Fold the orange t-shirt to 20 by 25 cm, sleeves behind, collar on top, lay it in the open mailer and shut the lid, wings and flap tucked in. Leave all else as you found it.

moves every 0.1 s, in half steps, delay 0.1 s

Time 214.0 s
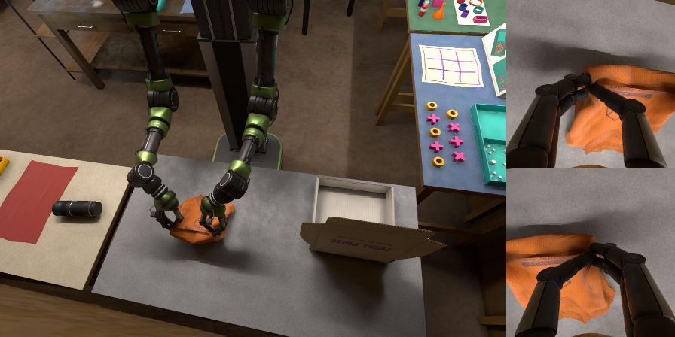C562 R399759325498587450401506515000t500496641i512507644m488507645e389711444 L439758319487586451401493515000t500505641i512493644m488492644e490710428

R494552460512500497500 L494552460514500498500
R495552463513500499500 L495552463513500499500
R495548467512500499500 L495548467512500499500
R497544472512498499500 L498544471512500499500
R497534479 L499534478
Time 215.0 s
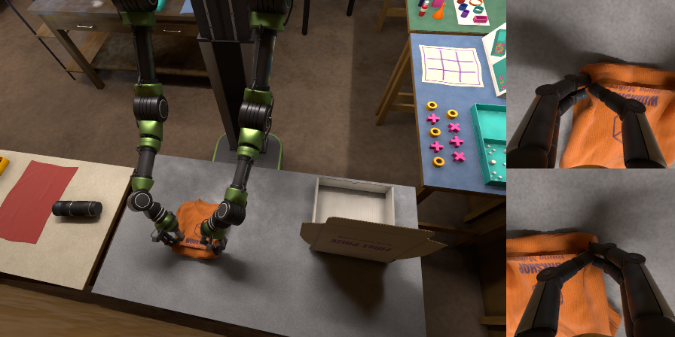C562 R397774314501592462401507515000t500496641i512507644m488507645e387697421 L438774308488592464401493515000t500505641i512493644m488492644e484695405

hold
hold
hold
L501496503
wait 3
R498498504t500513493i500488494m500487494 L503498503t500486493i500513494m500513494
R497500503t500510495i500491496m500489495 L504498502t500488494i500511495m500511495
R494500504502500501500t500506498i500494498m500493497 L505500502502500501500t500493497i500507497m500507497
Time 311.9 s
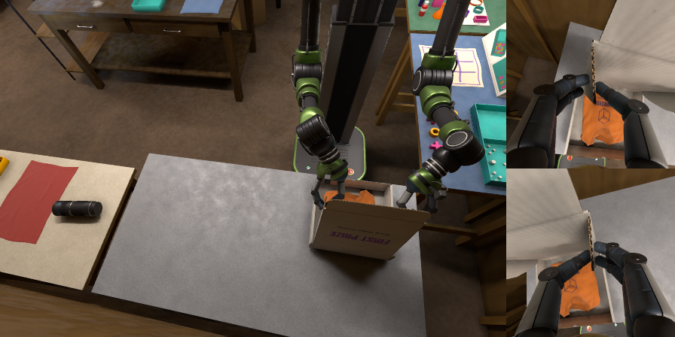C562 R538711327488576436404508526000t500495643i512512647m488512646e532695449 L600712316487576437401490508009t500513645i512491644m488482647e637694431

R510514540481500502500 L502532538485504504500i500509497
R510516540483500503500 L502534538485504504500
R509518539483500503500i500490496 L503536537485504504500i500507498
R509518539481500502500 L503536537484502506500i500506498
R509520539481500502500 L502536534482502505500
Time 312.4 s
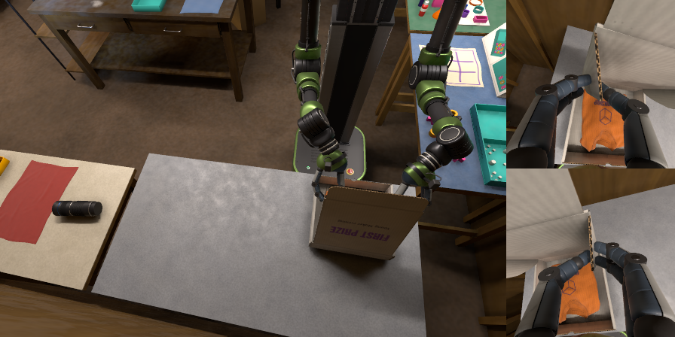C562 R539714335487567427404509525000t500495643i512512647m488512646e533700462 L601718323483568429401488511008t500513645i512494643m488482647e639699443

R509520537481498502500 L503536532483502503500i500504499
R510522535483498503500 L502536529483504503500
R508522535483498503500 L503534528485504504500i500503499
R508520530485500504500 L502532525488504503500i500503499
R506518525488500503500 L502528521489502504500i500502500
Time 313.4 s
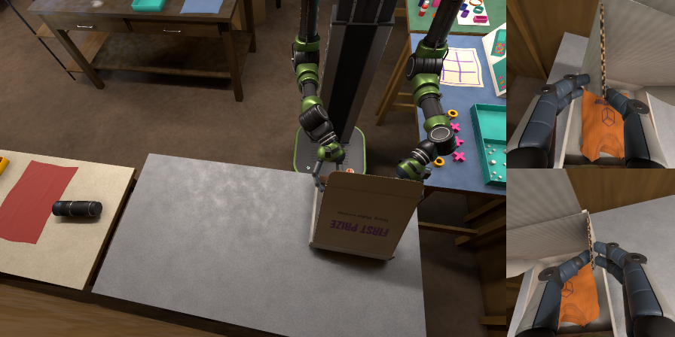C562 R541719344485553416403510524000t500495643i512511647m488512646e534704480 L602728331479555419402485516010t500513645i512491645m488482647e642703459

hold
Li500502499
R504506506497498501500 L500504504497502501500
R504510511495498502500 L501508507495502502500
R506514516493498501500 L502512514492502503500i500502500
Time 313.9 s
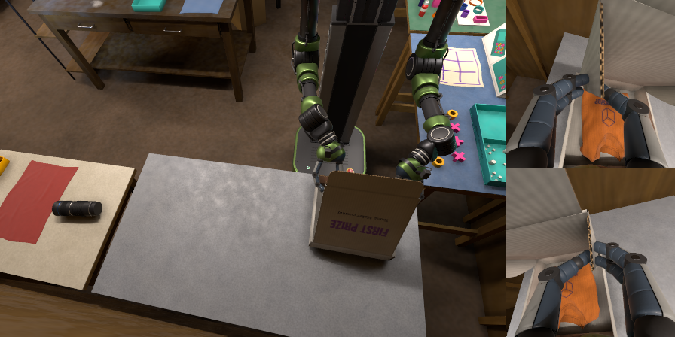C562 R541719344485552416403510524000t500495643i512511647m488512646e534704481 L602728331478554419402485516010t500513645i512490644m488482647e642703459

R508520521488500501500 L502516519490502502500
R509526528486500502500 L504522524488502503500
R509532533481500502500 L505526527483504503500i500503499
R508536535480500504500 L505530527480504504500
R507538534480500504500 L505530527480504504500i500504499
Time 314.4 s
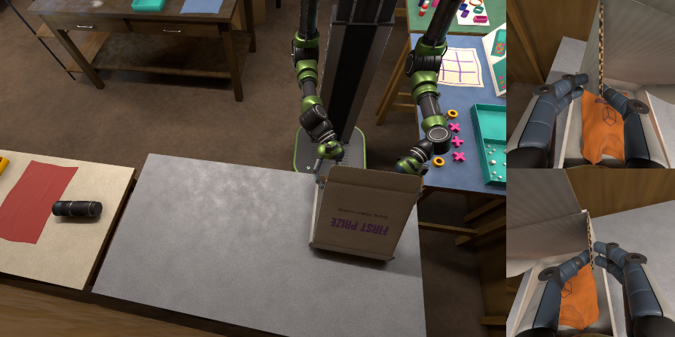C562 R542723349484543411403511523000t500495643i512511647m488512646e534705488 L603731335476547415403484519011t500513645i512489645m488482647e642704464

R507538534480498504500 L505532527480504504500
R507540534479498503500 L505532527480504504500i500505498
R507540532479500503500 L506534525479504503500
R506542531479500503500 L506534525479504503500i500506498
R506542529479500503500 L504534524479504503500i500506498
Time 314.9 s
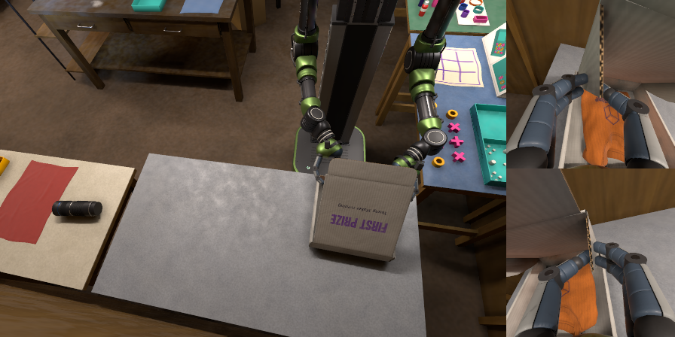C562 R543729355483529406403511521000t500495643i512511647m488512646e534705496 L604737339472534410404484524011t500513645i512489645m488482647e643705469

R505542528479500503500 L504534524479504503500
R505542528479500503500 L505534522479504503500i500507497
R504544526480500504500 L505536522479504503500
R504546526480500504500 L504536520480504504500
R504544524479500503500 L502536519479504503500i500508497
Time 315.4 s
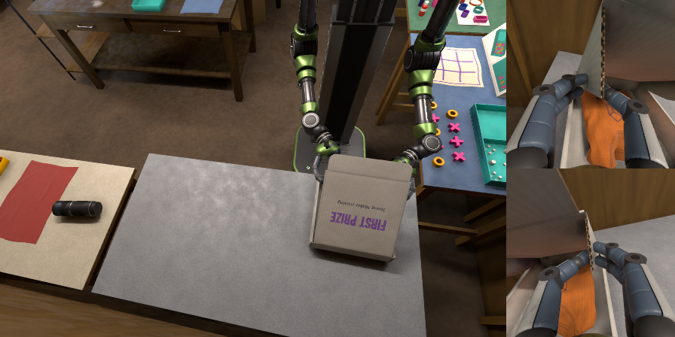C562 R544737360483515403402512519000t500495643i512511646m488512646e534704500 L606744343469519407405485529011t500513645i512489645m488482647e643705471

R503542521479500503500 L503534517481504502500
R502542521480500504500 L501534516481504502500
R502540519480500504500 L502532514481504502500
R503540517481500502500 L502532514481504502500i500508496
R504536515483500503500 L501530512482504501500
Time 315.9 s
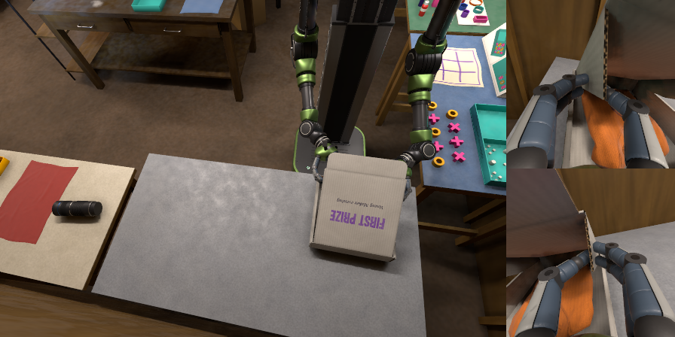C562 R545745364483500401402511517000t500495643i512511646m488512646e534705498 L606751346466506406406487533010t500513645i512490645m488482647e643704467

R502536514483500503500 L501528512484504501500
R501532512486500502500 L500526509487502501500i500507497
R502528510488500503500 L500522509487502501500
R500522509490500502500 L501516507488502501500
R501518507493500501500 L499512506491502500500
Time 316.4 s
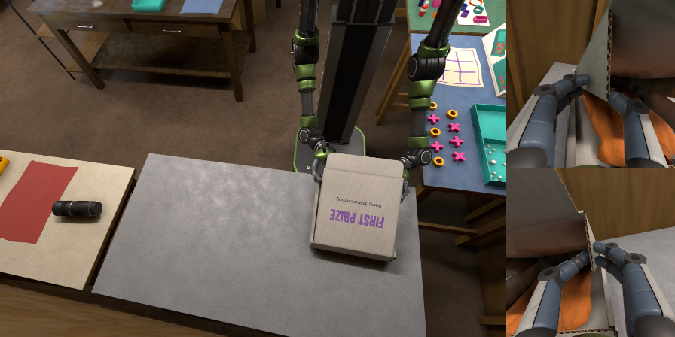C562 R545751366483489402402511516000t500495643i512510646m488512646e534705492 L607757348465496407407489536010t500513645i512491644m488482647e644703459

R502512505496500500500 Li500506498
L498504504
R501502503 Li500505498
hold
Li500505498
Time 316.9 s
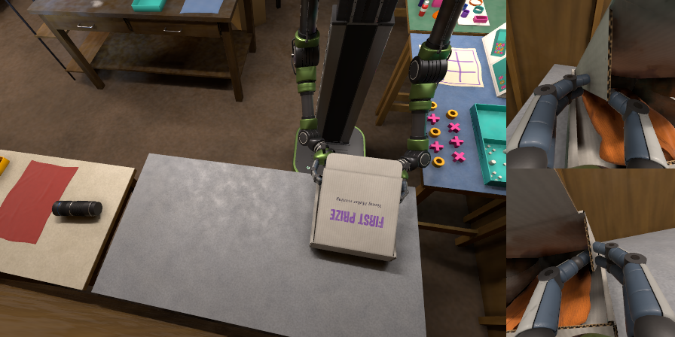C562 R545753367483487402402512516000t500495643i512510646m488512646e535705488 L607758348464493407407490536010t500513645i512491644m488482647e644703455

hold
L499498502
L503496499498504499500i500504498
L504496495
L507494494496506500500i500504499
L508496493496506500500i500503499
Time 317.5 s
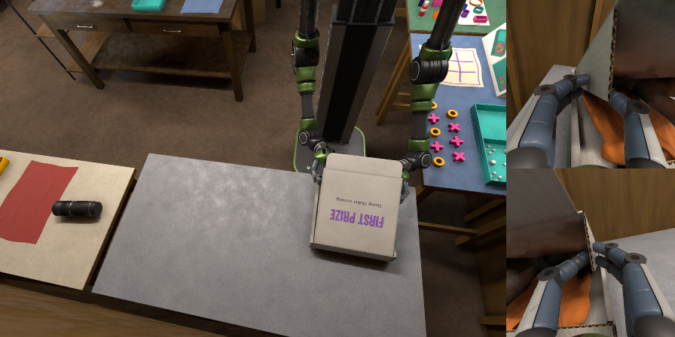C562 R545753367482487402402512516000t500495643i512510646m488512646e535705488 L608758347463493407408490538009t500513645i512492644m488482647e644702453

L508496493496506500500
L505496494498506499500i500503499
Rt500505498i500493498m500495499 L503496499498504499500
hold
Li500502499
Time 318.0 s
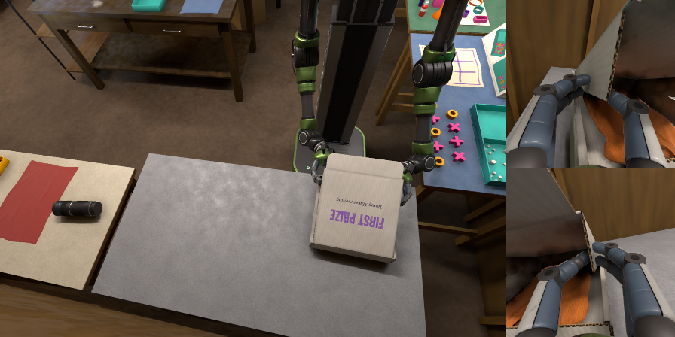C562 R545753367483487402402512516000t500495643i512510647m488513647e535705488 L609757346460491409409491541010t500513645i512491644m488482647e645701449

Lt500497501i500496502m500507499
Li500496502
Lt500496500m500507499
Lt500495500m500501499
Lt500495500i500499500
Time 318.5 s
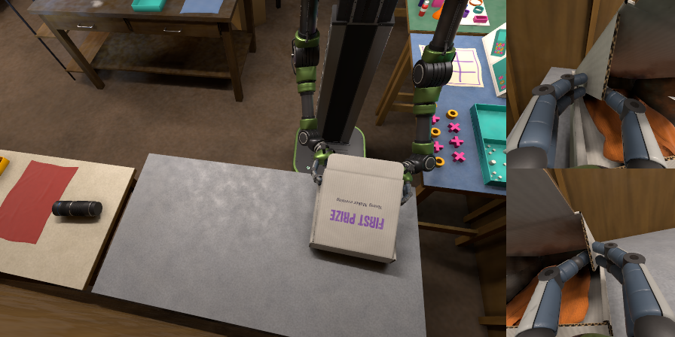C562 R545753367483487402402511516000t500495644i512510647m488513647e535705488 L609757346459490409409491541006t500510645i512487646m488486647e645701448

Lt500495498i500504499m500507498
Lt500489493i500511496m500514495
Lt500482488i500518492m500521491
L499498502t500480487i500518491m500521490
Li500517492
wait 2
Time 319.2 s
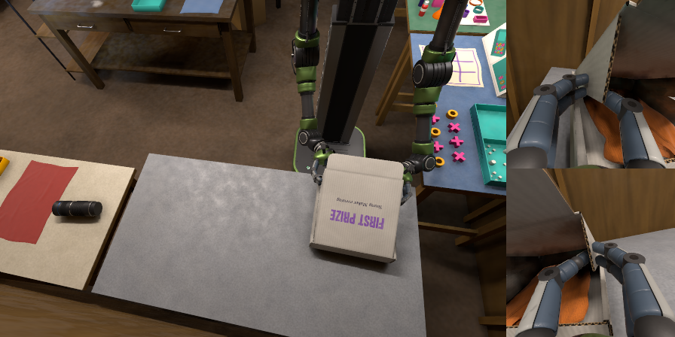C562 R545753367483487402402511516000t500495644i512510647m488513647e535705488 L609757346460491409409491541000t500504643i512490645m488488646e645701448

Rt500503499i500497499m500497499
Rt500499500i500499500m500499500
Rt500498500i500502500m500502500
Rt500497500i500503500m500503500
Rt500496500i500504500m500504500
Rt500490501i500508500m500507500
Rt500489501m500508499
Rt500491501m500505499
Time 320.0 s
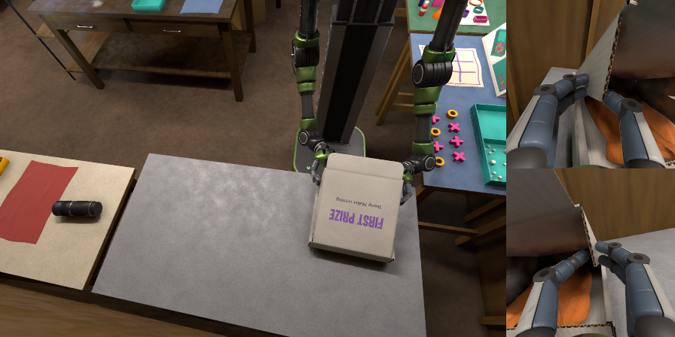C562 R546753367483487402402511516014t500487644i512516647m488519647e535705488 L609757346460491409409492541000t500504643i512490645m488489646e645701449

Rt500495501m500499500
Rt500497500i500501499
R501498507t500498500
R502498514499500502500
R505498527501500503500i500501500m500500499
